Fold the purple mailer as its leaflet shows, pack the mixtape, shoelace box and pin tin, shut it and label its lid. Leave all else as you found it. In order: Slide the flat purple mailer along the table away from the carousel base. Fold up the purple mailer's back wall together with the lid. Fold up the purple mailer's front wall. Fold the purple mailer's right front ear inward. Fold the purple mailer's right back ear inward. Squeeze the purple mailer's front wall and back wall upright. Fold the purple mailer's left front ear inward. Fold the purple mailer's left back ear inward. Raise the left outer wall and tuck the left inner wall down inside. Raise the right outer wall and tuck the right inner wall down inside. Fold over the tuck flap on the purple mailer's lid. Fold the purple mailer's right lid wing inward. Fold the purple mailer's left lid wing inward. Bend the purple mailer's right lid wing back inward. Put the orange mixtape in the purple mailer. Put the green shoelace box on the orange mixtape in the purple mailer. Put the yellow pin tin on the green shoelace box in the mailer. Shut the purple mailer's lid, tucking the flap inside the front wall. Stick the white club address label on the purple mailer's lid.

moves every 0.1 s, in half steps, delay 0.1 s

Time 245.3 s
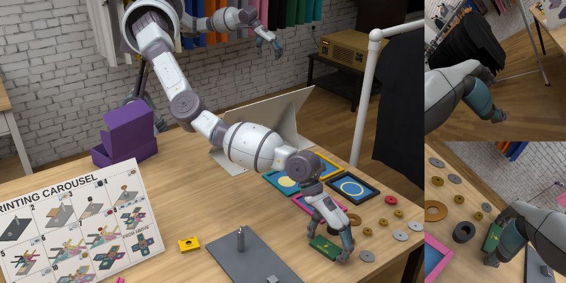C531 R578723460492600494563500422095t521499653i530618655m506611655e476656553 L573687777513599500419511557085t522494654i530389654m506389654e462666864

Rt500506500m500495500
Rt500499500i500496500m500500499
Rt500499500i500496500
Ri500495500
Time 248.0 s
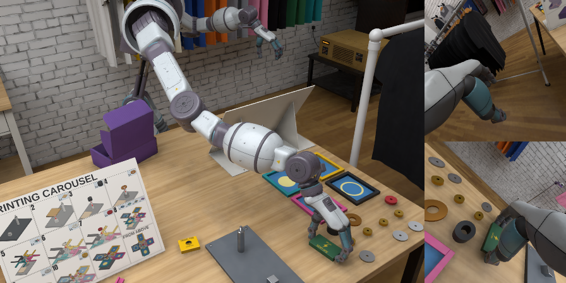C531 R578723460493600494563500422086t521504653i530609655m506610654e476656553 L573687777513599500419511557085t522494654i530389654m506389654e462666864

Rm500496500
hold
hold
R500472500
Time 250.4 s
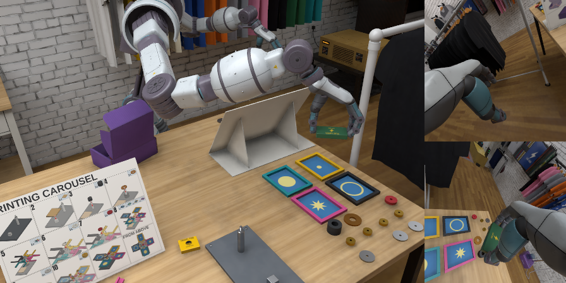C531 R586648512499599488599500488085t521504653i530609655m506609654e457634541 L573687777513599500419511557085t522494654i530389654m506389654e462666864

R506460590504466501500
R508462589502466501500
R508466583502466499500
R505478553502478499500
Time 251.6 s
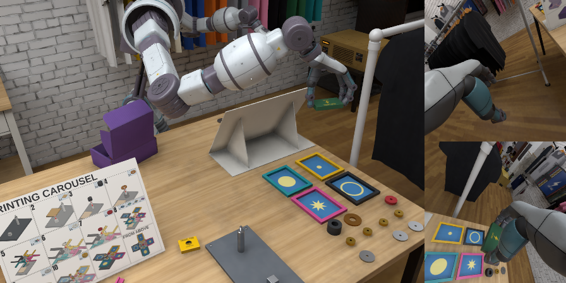C531 R585639531502599489599500516085t521504653i530609655m506609654e459635542 L574687775513599500419511558085t522494654i530389654m506389654e464666864

B494504467
B492505457
B490506448
B488508440
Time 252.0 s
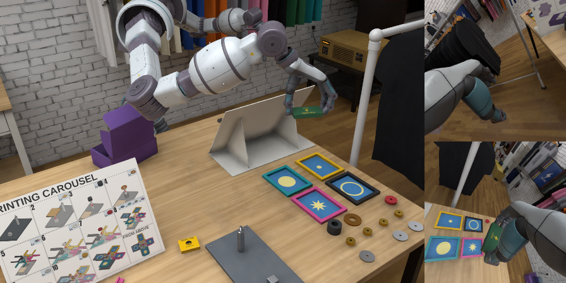C531 R559639515500599489600500504085t521504653i530609655m506609654e436635541 L577687759513599498427511568085t522494654i530389654m506389654e479666860

B487509433
B487509427
B486510423
B485510421
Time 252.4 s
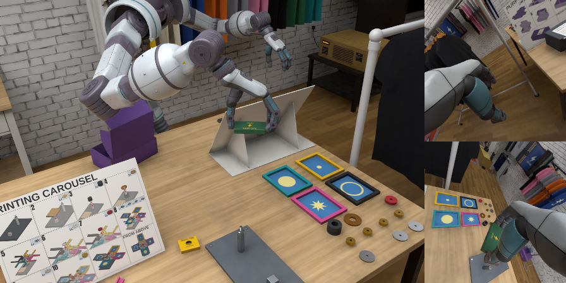C531 R509639495498599490598500482085t521504653i530609655m506609654e394635546 L579687729512599496443510582085t522494654i530389654m506389654e505666849

B485510421
B486510421
B486510423
B487510427
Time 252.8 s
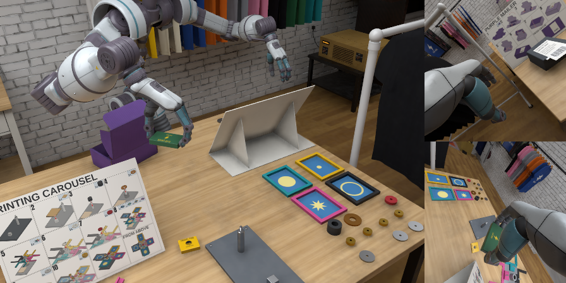C531 R457639486496599490593500462085t521504653i530609655m506609654e361635558 L574687700511599494461510592085t522494654i530389654m506389654e524666835

B488509433
B489508440
B490506448
R502500499 B492505457
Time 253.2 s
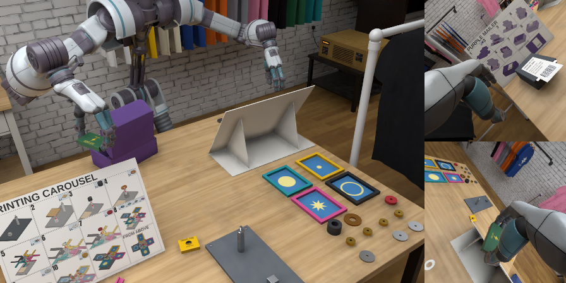C531 R404639488495599491583500444085t521504653i530609655m506609654e320635582 L564687673509599491482510598085t522494654i530389654m506389654e545666812

B494504468
B496503479
B498501489
hold
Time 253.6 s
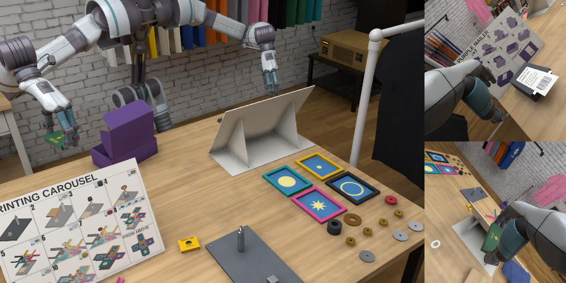C531 R386639491494599492578500438085t521504653i530609655m506609654e309635591 L559687664509599491489510599085t522494654i530389654m506389654e550666805

hold
hold
hold
hold
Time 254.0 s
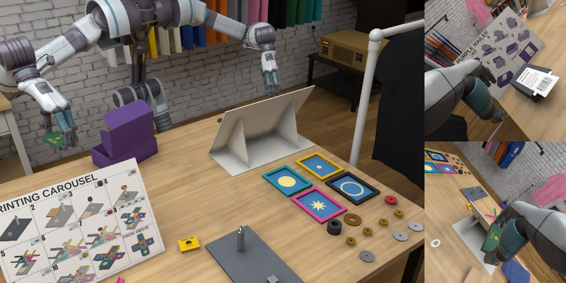C531 R386639491494599492578500438085t521504653i530609655m506609654e310635591 L559687664509599490489511599085t522494654i530389654m506389654e550666805

hold
hold
hold
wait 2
R492504517500494500500e471478515
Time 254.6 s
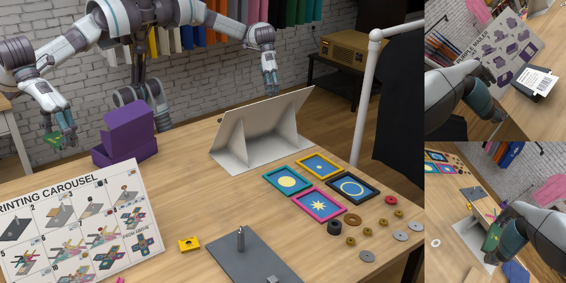C531 R386639491493599492578500438085t521504653i530609655m506609654e310635591 L559687664509599490489511599085t522494654i530389654m506389654e550666805

R485510536500490500500
R481510543500488500500e449480534
R484512544499486498500e467510529
R483514542500486500500e478532525
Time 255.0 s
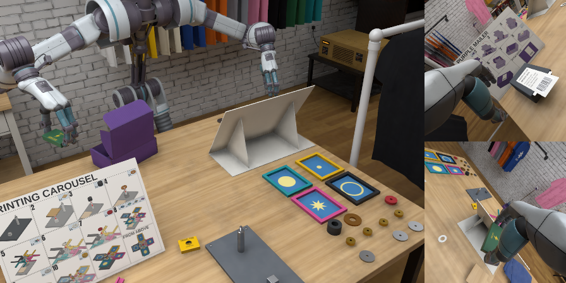C531 R383641499494599490584499445085t521504653i530609655m506609654e300632597 L559687664509599490489511599085t522494654i530389654m506389654e550666805

R483518547502484499500
R479518550502484499500
R478516552500484500500
R474518566501480502500
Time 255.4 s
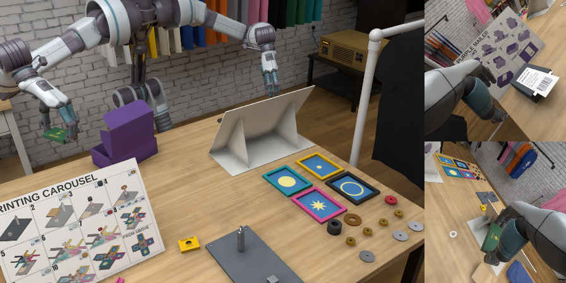C531 R380644508496599489589499454085t521504653i530609655m506609654e298640601 L559687664509599490489511599085t522494654i530389654m506389654e550666805

R467526585502472501500
R463534594502470501500
R463544592502470501500
R465554585502472501500
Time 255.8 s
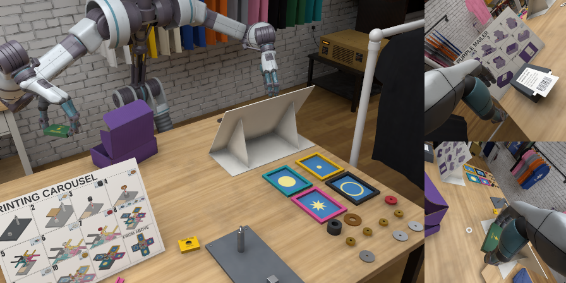C531 R372652528498599488597499474085t521504653i530609655m506609654e297662613 L559687664509599490489511599085t522494654i530389654m506389654e550666805

R469566580502476501500
R472574575502476501500
R472578573502476501500t499508500
R472580573502476501500
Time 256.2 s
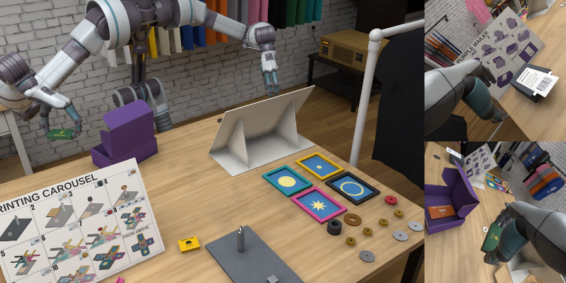C531 R365667545500599487600499492085t521503653i530609655m506609654e296678628 L559687664509599490489511599085t522494654i530389654m506389654e550666805

R472580573502476501500
R473578572502478501500
R473578572501478502500
R482574574501476502500e476518580
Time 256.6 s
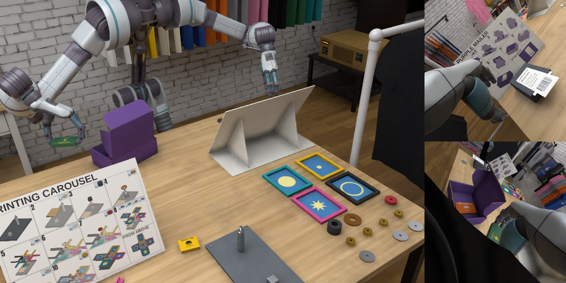C531 R359683560502599487600500509086t521503653i530609655m506609654e296690645 L559687664509599490489511599085t522494654i530389654m506389654e550666805

R495564574502476501500e450484577
R518548574502476501500e438458560
R545532576502476499500e455462538
R566520576502474499500e480484518
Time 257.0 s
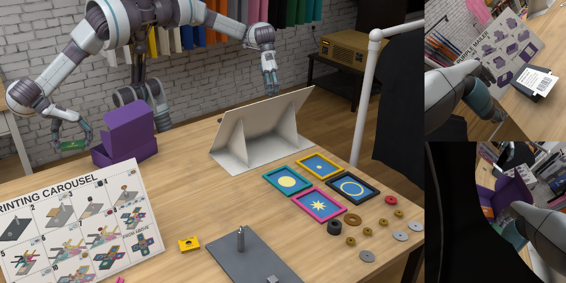C531 R361693574503599488597501524086t521503653i530609655m506609654e287686656 L559687664509599490489511599085t522494654i530389654m506389654e550666805

R575514576502474499500
R579512570502474499500
R581510562501474498500
R581508547499472498500
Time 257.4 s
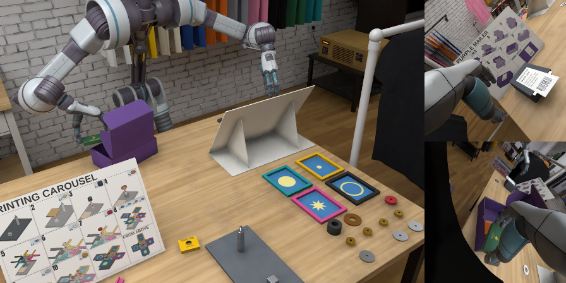C531 R377697590504599489590501543086t521503653i530609655m506609654e285684658 L559687664509599490489510599085t522494654i530389654m506389654e550666805

R582510532499472498500
R579516514502478499500
R568528497502488499500
R549544488
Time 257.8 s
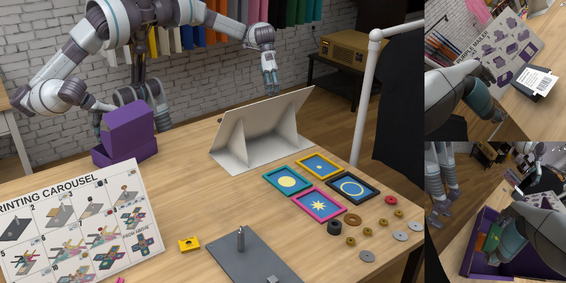C531 R393700596506599490581501558085t521503653i530609655m506609654e288682648 L559687664509599491489510599085t522494654i530389654m506389654e550666805

R526560490501498498500t501509501
R511564495
R504560499
R502546499e506520521
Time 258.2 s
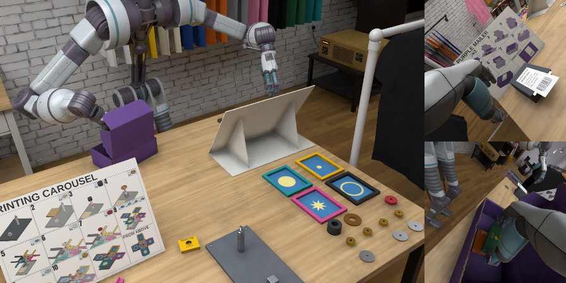C531 R398712595507599491581500559085t521503653i530609655m506609654e291684645 L559687664509599490489511599085t522494654i530389654m506389654e550666805

R500526500
R499510498
hold
R500502500
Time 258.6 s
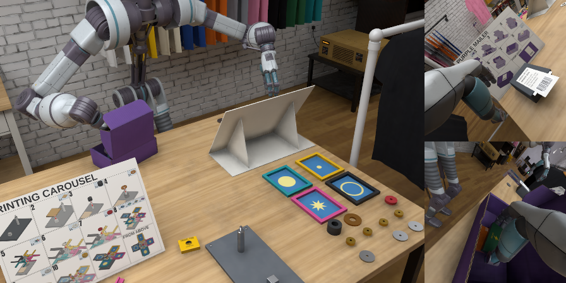C531 R398717595507599491581500559085t521504653i530609655m506609654e292687648 L559687664509599490489511599085t522494654i530389654m506389654e550666805

hold
Rt500508500m500497500
Rt500504500i500498500m500498500
Rt500499500i500501500m500499500
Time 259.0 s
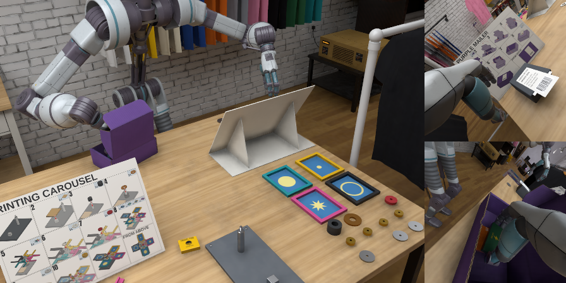C531 R399718595507599491581500559087t521502653i530609655m506609654e292687648 L559687664509599490489511599085t522494654i530389654m506389654e550666805

Rm500501500
Ri500501500
Rt500500501i500501500m500502500
Rt500499500i500502500m500502500
Rt500495500i500506500m500506500
Rt500493500i500509500m500508500
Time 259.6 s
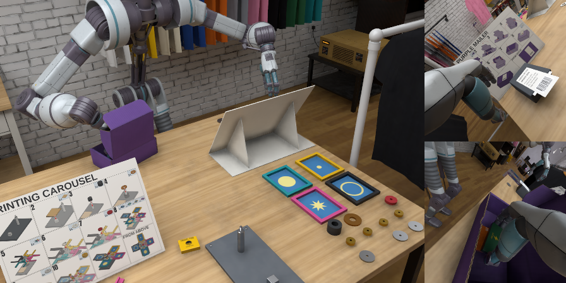C531 R399718595507599491581500559091t521501654i530612655m506612654e292687648 L559687664509599490489511599085t522494654i530389654m506389654e550666805

Rt500495500i500507500m500507500
Rt500499500
hold
hold
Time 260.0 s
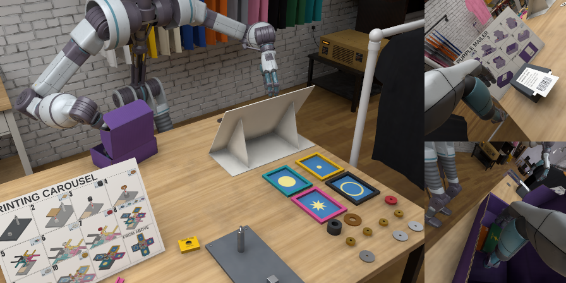C531 R399718595507599491581500559103t521496654i530620655m506620655e292687648 L559687664509599490489511599085t522494654i530389654m506389654e550666805

Rt500501500
hold
R500494500
R500482500
R497460503
R493434506
R478422511
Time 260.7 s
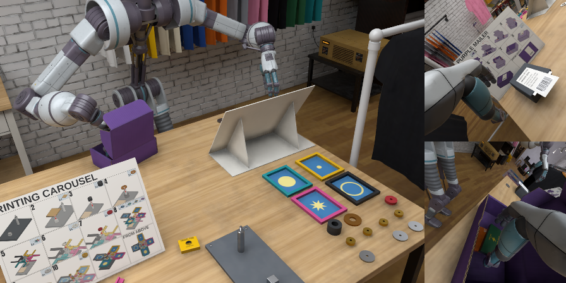C531 R398712595507599490581500559103t521497654i530620655m506620655e291684646 L559687664509599490489511599085t522494654i530389654m506389654e550666805

R458422514
R436436509500502500500e478492532
R421456492500506500500
R413474467502512501500
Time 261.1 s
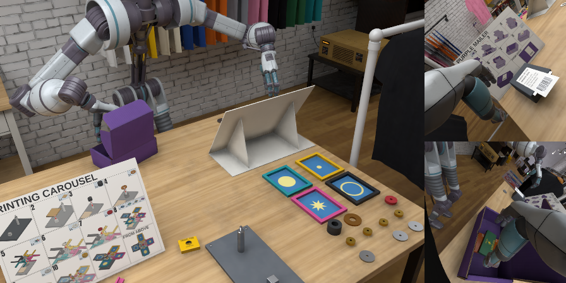C531 R390697597508599490581500559103t521497654i530620655m506620654e287682649 L559687664509599490489511599085t522494654i530389654m506389654e550666805

R413484440502518501500t500499500
R421488423501520502500t500502500i500496500m500496500
R426492418499522502500t500506500i500493500m500493500
R434494411499526502500t500510500i500490500m500490500
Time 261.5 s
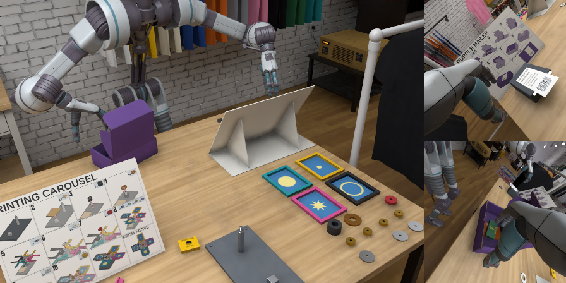C531 R370692584507599490588499547100t521497654i530617655m506618654e284681654 L559687664509599490489511599085t522494654i530389654m506389654e550666805

R445496406498532501500t500510500i500490500m500489500
R460498401496534501500t500510500i500490500m500489500
R477502402496536501500t500508500i500495500m500495500
R504502409496536501500t500502500i500496500m500496500
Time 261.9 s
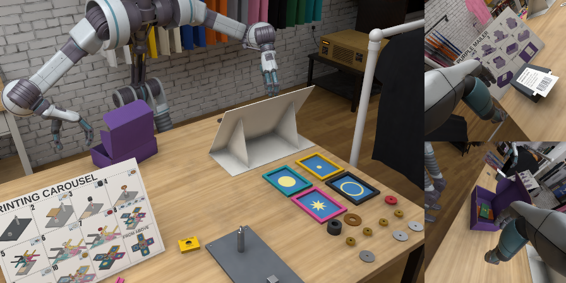C531 R360691564504599488597499526075t521510654i530605655m506604655e285679648 L559687664509599490489511599085t522494654i530389654m506389654e550666805

R535502421498538501500t500502500
R556500429498538501500t500499500i500499500m500499500
R568500432498540501500t500503500i500497500m500499500
R573498437498540501500t500500499i500499500m500500499
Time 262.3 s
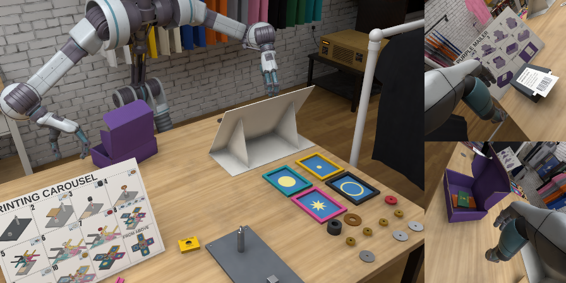C531 R368691547500599487600500499070t521512654i530602655m506602655e289677638 L559687664509599491489510599085t522494654i530389654m506389654e550666805

R577494442496538501500m500499500
R584482454496538499500t500501500i500501500m500501500
R592468466498538499500
R600458477498538499500e531476437
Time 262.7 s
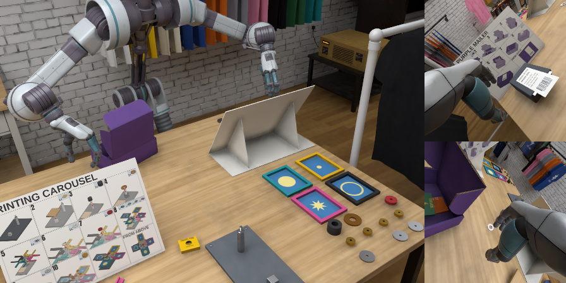C531 R382690537496599488596501474069t521512653i530601655m506602654e292673628 L559687664509599491489510599085t522494654i530389654m506389654e550666805

R603452482498538499500e536472433
R595454484498534499500e538464430
R583456484497528497500e526446434
R575462484497524497500
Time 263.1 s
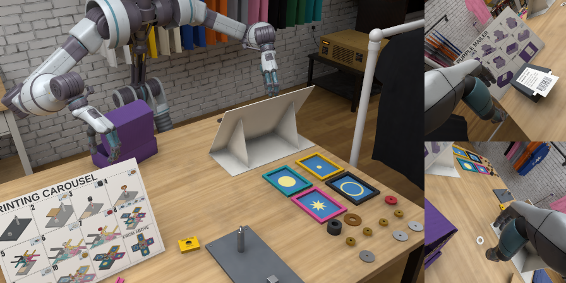C531 R403680533492599489586501449068t521514653i530602655m506603654e299666613 L559687664509599491489510599085t522494654i530389654m506389654e550666805

R568460484498520499500
R564460483499516498500e547470447
R561460482499514498500
R561458482499514498500
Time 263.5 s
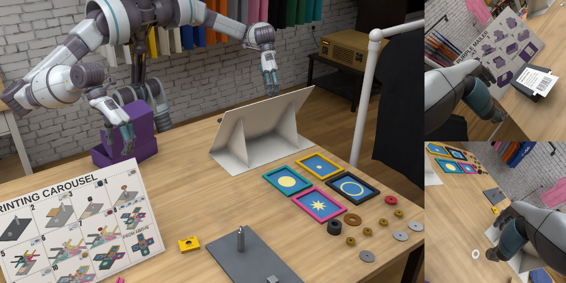C531 R419670529490599490576501435068t521514653i530602655m506603654e311656598 L559687664509599491489510599085t522494654i530389654m506389654e550666805

R565458481499512498500
R568452478498514501500
R576448475498516501500
R582448467500516500500
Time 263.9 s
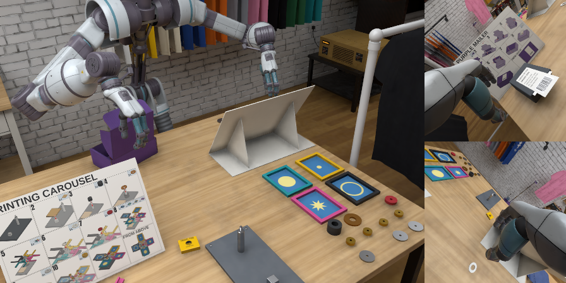C531 R433661525490599491568500427068t521514653i530602655m506603654e331658587 L559687664509599491489510599085t522494654i530389654m506389654e550666805

R582454453500516500500
R578460439498514501500
R575468430498514499500
R573472422498512499500
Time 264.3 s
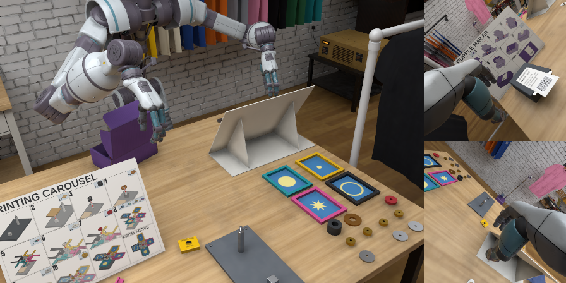C531 R450651514489599493559501420068t521514653i530602655m506603654e356656578 L559687664509599491489510599085t522494654i530389654m506389654e550666805

R572474420498512501500
R564476427498512501500
R539486457
R511498486496502499500
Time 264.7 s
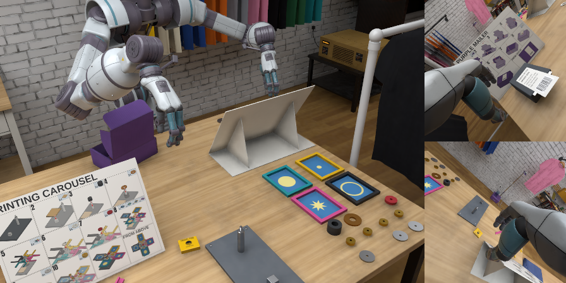C531 R465645498488599495552502415068t521514653i530602655m506603654e375649574 L559687664509599491489510599085t522494654i530389654m506389654e550666805

R496502499
R494502500
hold
hold
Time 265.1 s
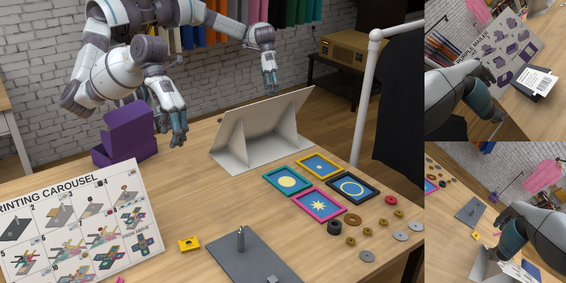C531 R465645498488599493552500414068t521514653i530602655m506603654e374650574 L558687664509599490489511599085t522494654i530389654m506389654e550666805

R504504499
R501502498
hold
hold
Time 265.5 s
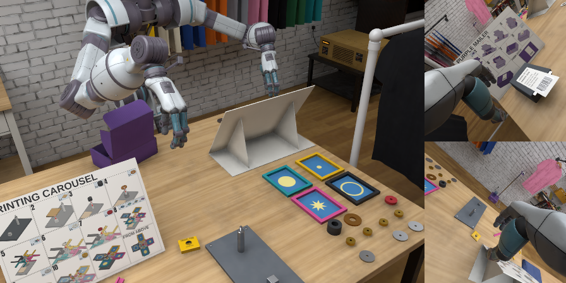C531 R465646497488599493552500414068t521514653i530602655m506603654e374650574 L559687664509599490489511599085t522494654i530389654m506389654e550666805

hold
hold
Re486486496
Re470466490
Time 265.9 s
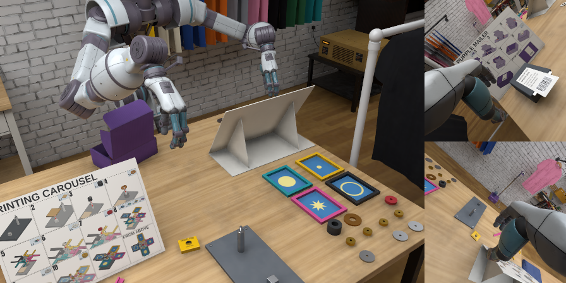C531 R465646497488599493552500414068t521514653i530602655m506603654e373649574 L559687664509599490489511599085t522494654i530389654m506389654e550666805

Re461454487
Re461450487
R500500500e462450490
Re464450492
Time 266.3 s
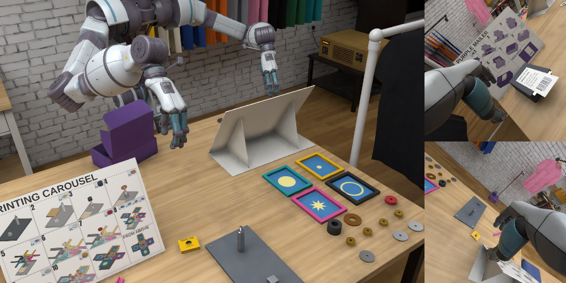C531 R465646497487599492552500414068t521514653i530602655m506603654e365638571 L559687664509599490489511599085t522494654i530389654m506389654e550666805

Re467450493
Re471452494
R498496499e472450496
R498498499e474450497
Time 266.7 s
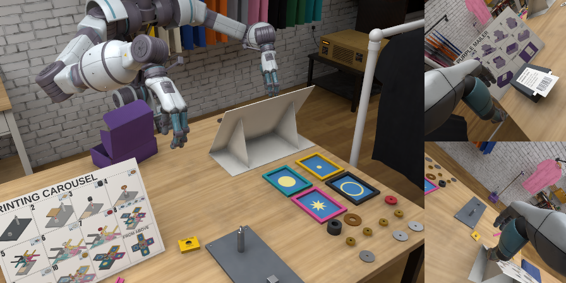C531 R465646497487599493552500414068t521514653i530602655m506603654e359627570 L559687664509599490489511599085t522494654i530389654m506389654e550666805

Re479452498
Re481452499
Re483452499
Re484452501
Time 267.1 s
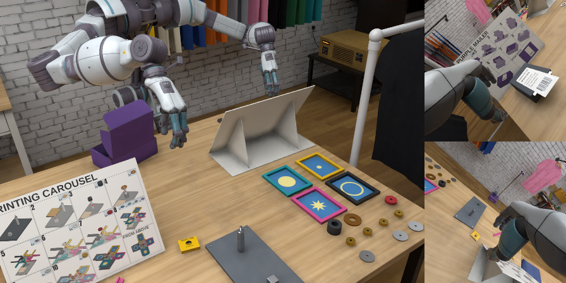C531 R465646497488599493552500414068t521514653i530602655m506603654e356617570 L559687664509599490489511599085t522494654i530389654m506389654e550666805

Re486452502
R500494500499500498500e488450501
Re488454503
Re494456502
